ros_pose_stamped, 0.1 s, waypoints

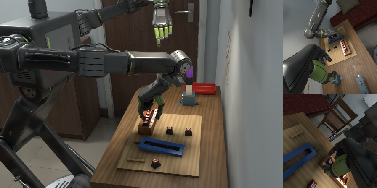R 484 -58 94, -2 0 -100, -91 -42 1, 20, tips 15 22 124, 15 72 126, 6 43 73, -10 40 65, -21 39 59. L 427 217 283, 0 1 -100, -34 94 1, 20, tips 15 -22 124, 15 -71 125, 7 -43 74, -10 -40 66, -21 -39 60. Base. Camera 807 -883 625, -35 82 -44, 93 37 -5
right_pose: {position: {x: 0.4835, y: -0.0581, z: 0.0938}, orientation: {x: 0.844, y: -0.537, z: -0.007, w: 0.004}}
right_gripper: {position: 0.0200}
right_thumb: {thumb_x: 0.0151, thumb_y: 0.0225, thumb_z: 0.1243}
right_index: {index_x: 0.0152, index_y: 0.0715, index_z: 0.1257}
right_middle: {middle_x: 0.0061, middle_y: 0.0433, middle_z: 0.0732}
right_ring: {ring_x: -0.0098, ring_y: 0.0403, ring_z: 0.0654}
right_little: {little_x: -0.0213, little_y: 0.0392, little_z: 0.0592}
left_pose: {position: {x: 0.4267, y: 0.2171, z: 0.2828}, orientation: {x: 0.174, y: -0.985, z: -0.005, w: 0.001}}
left_gripper: {position: 0.0196}
left_thumb: {thumb_x: 0.0148, thumb_y: -0.0224, thumb_z: 0.1239}
left_index: {index_x: 0.0150, index_y: -0.0709, index_z: 0.1253}
left_middle: {middle_x: 0.0066, middle_y: -0.0431, middle_z: 0.0737}
left_ring: {ring_x: -0.0098, ring_y: -0.0399, ring_z: 0.0662}
left_little: {little_x: -0.0210, little_y: -0.0389, little_z: 0.0596}
base: {forward: 0.0000, left: 0.0000, turn_left: 0.000}

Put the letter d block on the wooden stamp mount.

right_pose: {position: {x: 0.5322, y: -0.1622, z: 0.0881}, orientation: {x: 0.929, y: -0.369, z: 0.001, w: 0.004}}
right_gripper: {position: 0.0192}
right_thumb: {thumb_x: 0.0151, thumb_y: 0.0231, thumb_z: 0.1243}
right_index: {index_x: 0.0150, index_y: 0.0710, index_z: 0.1257}
right_middle: {middle_x: 0.0061, middle_y: 0.0435, middle_z: 0.0738}
right_ring: {ring_x: -0.0098, ring_y: 0.0404, ring_z: 0.0652}
right_little: {little_x: -0.0210, little_y: 0.0391, little_z: 0.0593}
left_pose: {position: {x: 0.4264, y: 0.2172, z: 0.2830}, orientation: {x: 0.174, y: -0.985, z: -0.005, w: 0.001}}
left_gripper: {position: 0.0187}
left_thumb: {thumb_x: 0.0150, thumb_y: -0.0215, thumb_z: 0.1242}
left_index: {index_x: 0.0150, index_y: -0.0707, index_z: 0.1253}
left_middle: {middle_x: 0.0066, middle_y: -0.0433, middle_z: 0.0735}
left_ring: {ring_x: -0.0099, ring_y: -0.0402, ring_z: 0.0656}
left_little: {little_x: -0.0215, little_y: -0.0390, little_z: 0.0591}
base: {forward: -0.0008, left: -0.0003, turn_left: 0.000}
